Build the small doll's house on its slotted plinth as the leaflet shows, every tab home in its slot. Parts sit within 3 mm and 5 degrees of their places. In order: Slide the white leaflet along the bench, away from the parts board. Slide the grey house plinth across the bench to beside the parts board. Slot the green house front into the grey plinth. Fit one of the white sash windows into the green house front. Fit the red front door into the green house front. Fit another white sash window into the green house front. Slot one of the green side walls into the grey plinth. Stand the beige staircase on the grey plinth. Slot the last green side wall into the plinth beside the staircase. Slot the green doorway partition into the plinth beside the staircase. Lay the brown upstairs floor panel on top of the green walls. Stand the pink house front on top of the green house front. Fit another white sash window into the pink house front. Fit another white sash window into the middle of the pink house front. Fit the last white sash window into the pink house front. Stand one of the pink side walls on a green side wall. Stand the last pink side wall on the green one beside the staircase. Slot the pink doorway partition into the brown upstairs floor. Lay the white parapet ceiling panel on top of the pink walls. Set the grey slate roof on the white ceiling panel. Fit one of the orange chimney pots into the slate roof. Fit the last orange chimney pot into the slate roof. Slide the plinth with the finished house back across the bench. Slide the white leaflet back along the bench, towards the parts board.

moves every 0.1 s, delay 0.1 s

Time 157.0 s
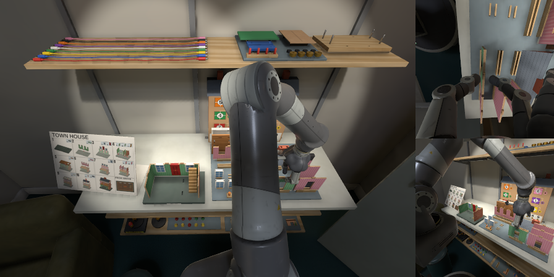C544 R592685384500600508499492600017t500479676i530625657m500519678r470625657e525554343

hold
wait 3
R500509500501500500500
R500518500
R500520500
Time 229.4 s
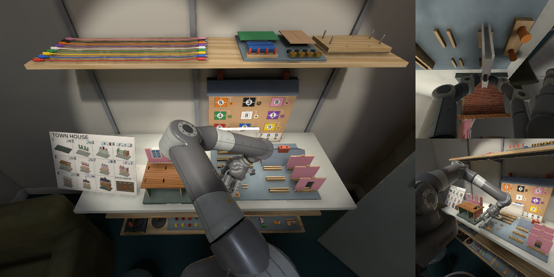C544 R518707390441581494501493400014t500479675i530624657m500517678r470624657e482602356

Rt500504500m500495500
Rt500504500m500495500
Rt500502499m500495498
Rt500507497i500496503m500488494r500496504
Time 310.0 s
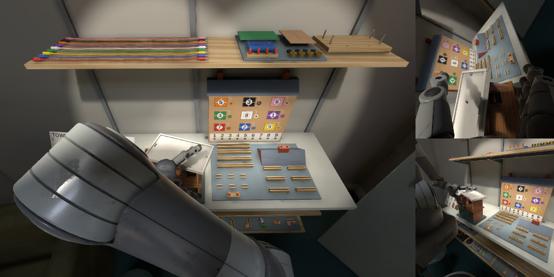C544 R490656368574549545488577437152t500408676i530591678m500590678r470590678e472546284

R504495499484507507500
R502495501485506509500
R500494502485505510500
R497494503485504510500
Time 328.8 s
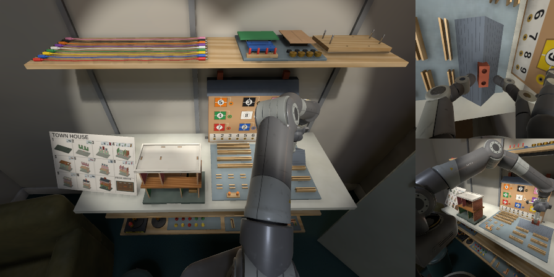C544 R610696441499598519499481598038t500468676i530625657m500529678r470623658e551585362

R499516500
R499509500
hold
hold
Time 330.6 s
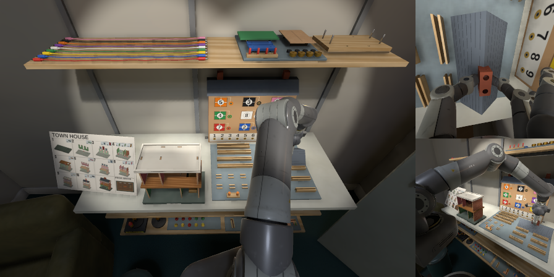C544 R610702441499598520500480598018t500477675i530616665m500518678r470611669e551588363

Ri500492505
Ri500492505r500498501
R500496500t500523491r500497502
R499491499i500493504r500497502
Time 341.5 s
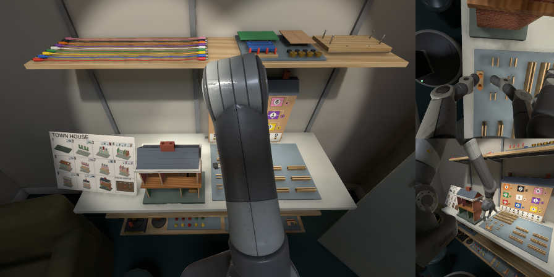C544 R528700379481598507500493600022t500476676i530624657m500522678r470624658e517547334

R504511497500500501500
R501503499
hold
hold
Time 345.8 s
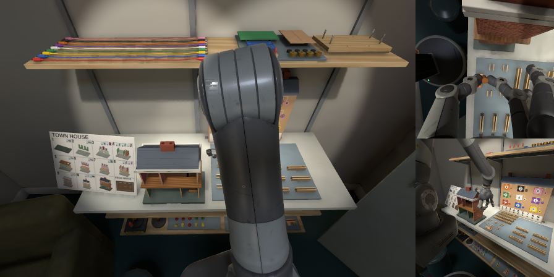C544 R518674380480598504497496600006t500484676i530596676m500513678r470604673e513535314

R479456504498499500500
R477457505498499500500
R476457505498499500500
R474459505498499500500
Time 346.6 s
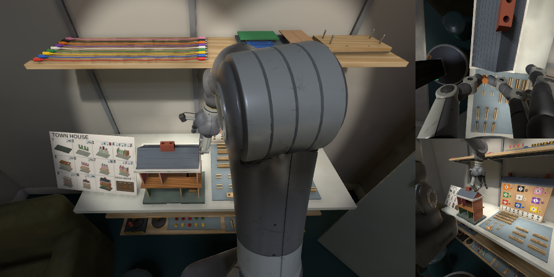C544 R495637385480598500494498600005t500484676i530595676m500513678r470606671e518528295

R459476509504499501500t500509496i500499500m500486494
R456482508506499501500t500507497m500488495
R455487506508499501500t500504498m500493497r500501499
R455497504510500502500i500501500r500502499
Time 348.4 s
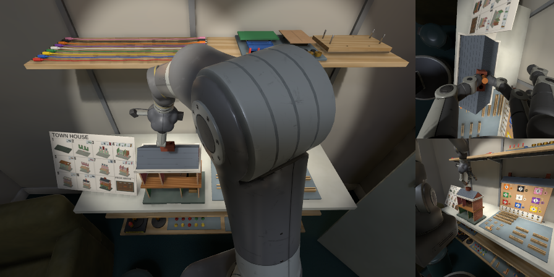C544 R459630390477595522493476597006t500483675i530597675m500513678r470608671e513528291

R501507500
R500506500
hold
R500501499
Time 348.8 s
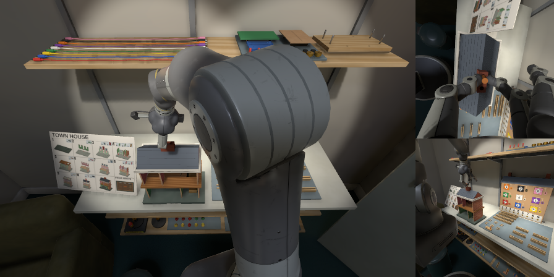C544 R459633390477595522492476597006t500483675i530598675m500513678r470608671e512529292

R501500499
R501500499499500500500
R500501501496500500500
R499501502493500500500
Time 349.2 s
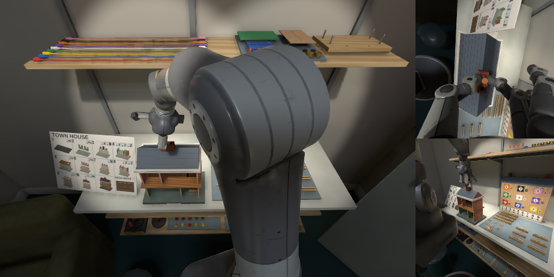C544 R459633389477595521493476597006t500483675i530598675m500513678r470608671e512529292

R500501503492500499500e484506511
R500501503493500499500
R499502502494500500500t500505498m500492497
R500503503495500500500
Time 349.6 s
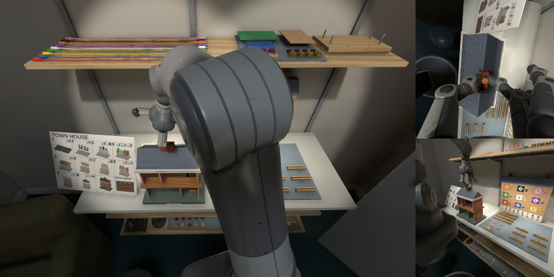C544 R459634390478597510492488599006t500484675i530598675m500513678r470608670e506531298

Rt500507498i500498501m500490496r500501499
Rm500488496
Rt500509497i500498501m500487495
Rm500485494r500502498
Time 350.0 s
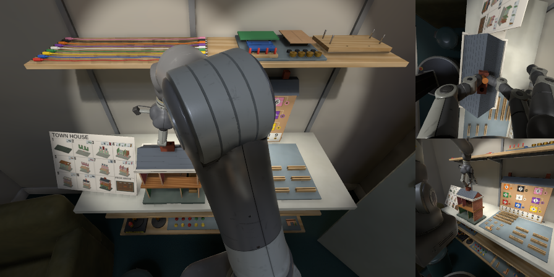C544 R459634391478597507492491599006t500484675i530596676m500513678r470605672e505532299

Rt500511496m500483493
R500502499i500499500
hold
R500502500
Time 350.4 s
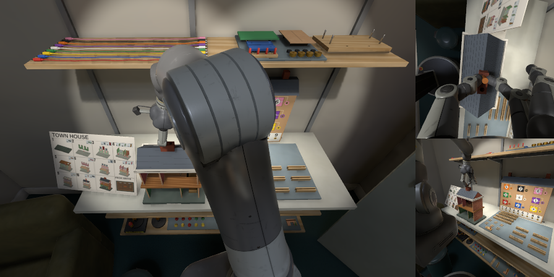C544 R459634391478597507492491599005t500484675i530595676m500513678r470602674e505532299

R500502500
hold
hold
R500501500t500505498m500491497r500503498
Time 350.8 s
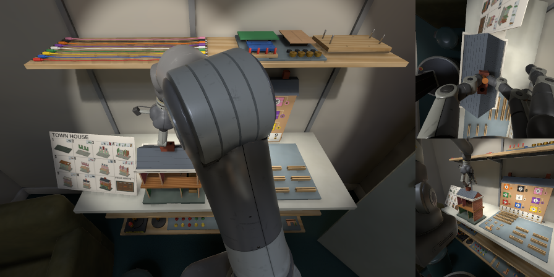C544 R459634391478597507492491599005t500484675i530595676m500513678r470602674e505532299

R500500500t500501500m500499500r500501500
Rt500498500m500501500
R500499500t500497500m500503500
R500493500502500500500t500496500m500503500
R500487500504500500500t500493500i500509496m500507500r500507496
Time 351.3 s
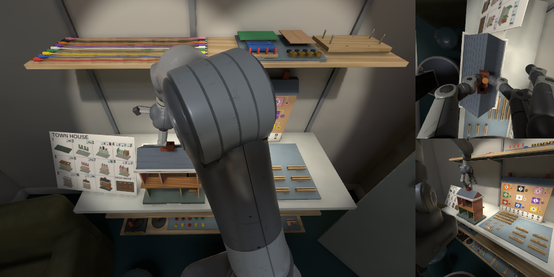C544 R459634391478597507492491599010t500482676i530595676m500515678r470602674e505532299

R501484500504500501500t500493500i500519490r500513491
R500486500504500501500t500496500i500520488r500511492
R500492501i500516489r500510493
Ri500513490r500511491
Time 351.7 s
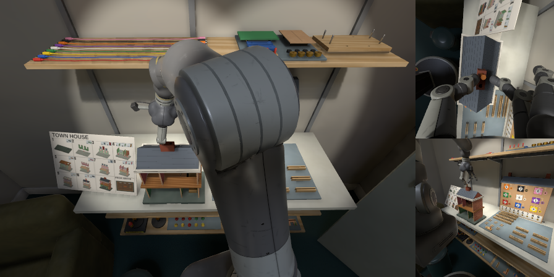C544 R459628391477596513492485599023t500476676i530613666m500522678r470613667e509530295

Ri500509493r500510492
Rt500504500i500506495m500495500r500507494
Rt500505500
Rt500505500m500495500r500501499
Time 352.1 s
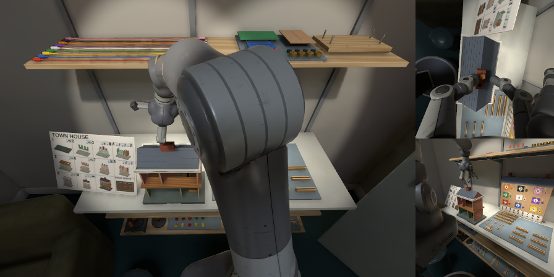C544 R459628391477596513493485599022t500476676i530623658m500521678r470624658e509530295

Rt500505500i500501499m500494500
Rt500505500m500495500
Rt500505500m500494500
Rt500505500m500494500
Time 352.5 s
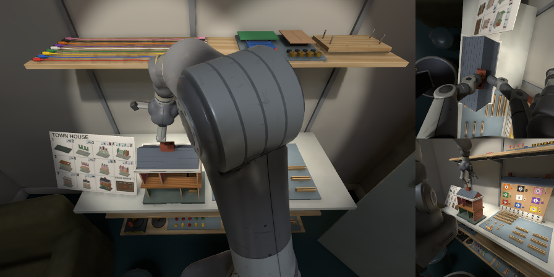C544 R459628391477596513493485599009t500482676i530624657m500514678r470623659e509530295

Rt500505500m500494500
Rt500505500
R500504500t500505500
R500508500t500503499i500499501m500494498
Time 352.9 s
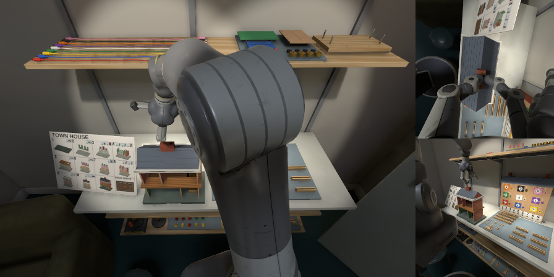C544 R459628391477596513493485599000t500488676i530625657m500509679r470623659e509530295

R500509500t500505498i500493506m500490496r500496503
R500509500t500506497m500488494r500495504
R500511500t500514493i500492506m500476487r500495504
R500511501t500521489i500492506m500466479r500497502
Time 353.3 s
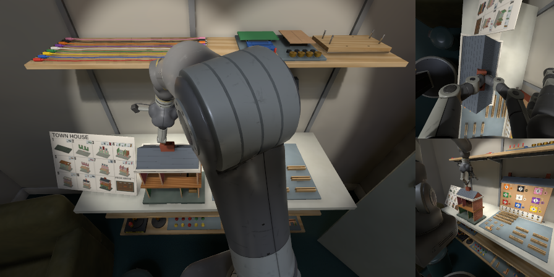C544 R459630391477596513493485599000t500489675i530620661m500508678r470617663e508530296

R500509501t500518490i500492506m500469481r500495504
R500508501t500520489i500492505m500465478r500496503
R500505501i500492505m500465479r500498502
R500502501i500492505
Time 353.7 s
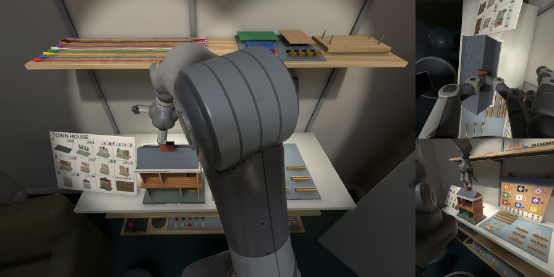C544 R459631391476596513493485599000t500491674i530609668m500507678r470610669e508530296

R500501501t500521490i500492505m500465479
Ri500492505r500497502
Ri500493504r500496502
hold
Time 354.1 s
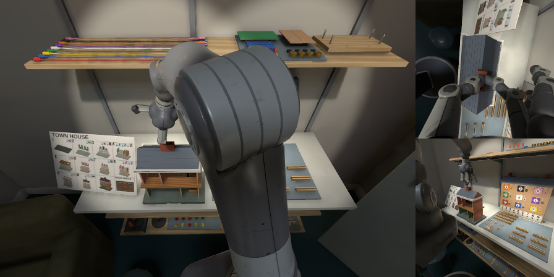C544 R459631391477596513493485599000t500491674i530600674m500507678r470607671e508530296

Rt500520489i500498501r500499501
R500500501t500514493i500506496m500475486r500506496
R500497501t500500499i500519488m500495496r500513491
R500492500t500491501i500521487m500509500r500510493
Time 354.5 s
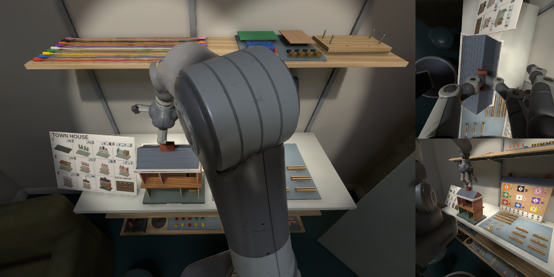C544 R459631391477596513493485599000t500490675i530598675m500507678r470607671e509530295

R503488500t500495501i500519487m500506500r500518485
R517496501498500499500t500488501i500512490m500513501r500513489
R534507503496500499500t500490501m500510501r500507494
R544513503495500500500i500505496r500503497
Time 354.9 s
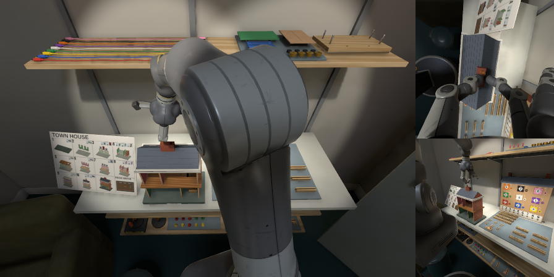C544 R464628391478597511492487599012t500482676i530621660m500517678r470623658e511530296

R549514502495500500500i500503497
R550515500496501499500i500504496
R549518499497501499500
R546522497498501499500i500501499
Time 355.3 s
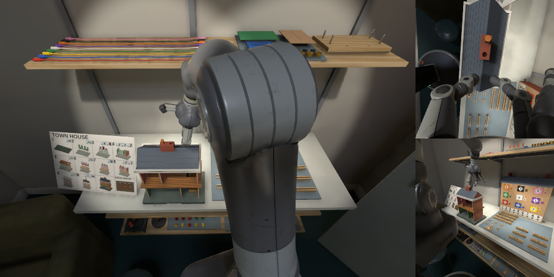C544 R486635392478597505493493600023t500476676i530624657m500522678r470624657e515530298

R544526496498501499500
R540532494499501499500
R535537493e497504512
R532539492500501499500
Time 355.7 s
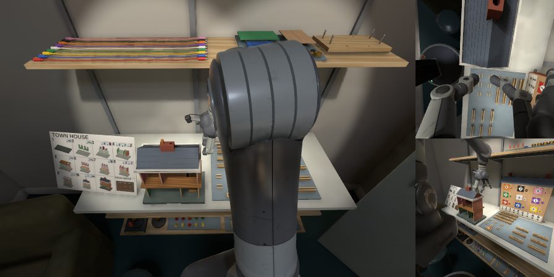C544 R504648389479598503494495600023t500476676i530625657m500522678r470625657e515531303

R530541492
R528543492501501500500
R528543492501502500500
R527543491
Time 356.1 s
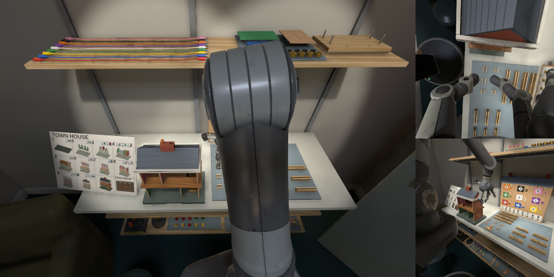C544 R518667386479598504496495600023t500476676i530625657m500522678r470625657e515535313

R526543491501501500500
R526543491502501500500
R526543492502502499500e507517531
R526543491e510520533
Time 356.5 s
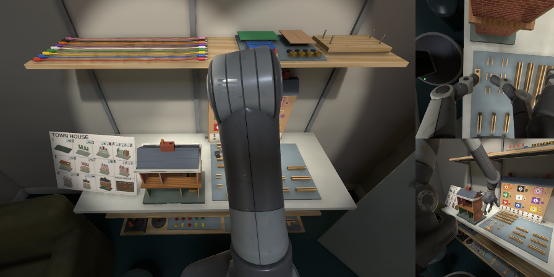C544 R528684382479598505497494600023t500476676i530625657m500522678r470625657e517539323

R523540492501501500500e516520531
R519531493
R513521495
R506511498
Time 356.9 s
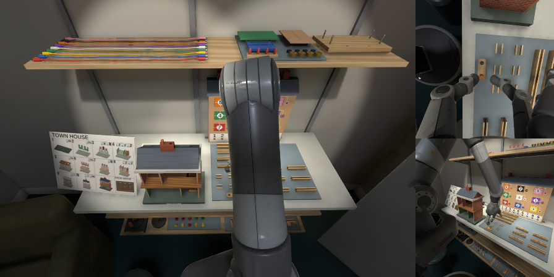C544 R538702379479598506499493600023t500476676i530625657m500522678r470625657e523548336

hold
R500499500
hold
hold
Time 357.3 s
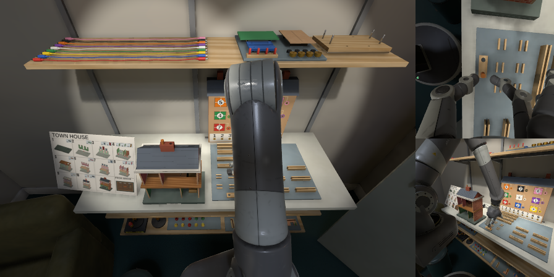C544 R540705378479598507499493600023t500476676i530625657m500522678r470625657e525550338

hold
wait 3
R500509500
R499519499500501500500
R500521499
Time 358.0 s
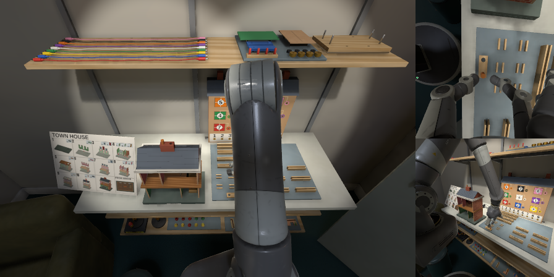C544 R540706378479598507499493600023t500476676i530625657m500522678r470625657e525551340

R500517500
R500509500
hold
R500500500
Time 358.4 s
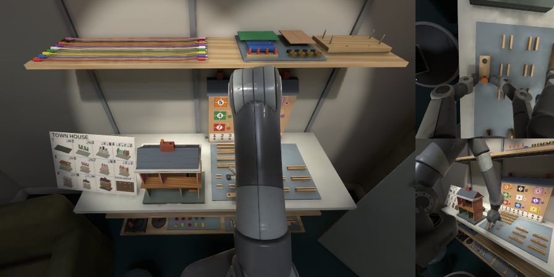C544 R540713378479598507500493600023t500476676i530625657m500522678r470625657e527555344

Rt500505500m500495500
Rm500494500
Rt500506500
Rt500506500m500494500
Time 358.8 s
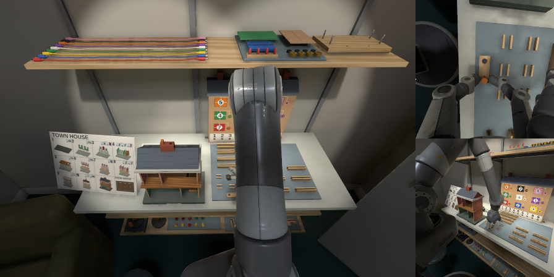C544 R540713378479598507500493600015t500479676i530625657m500518678r470625657e527555344

Rt500501500m500494500
Rm500494500
Rt500502499m500498499
Rt500507497i500497503m500493496r500497503
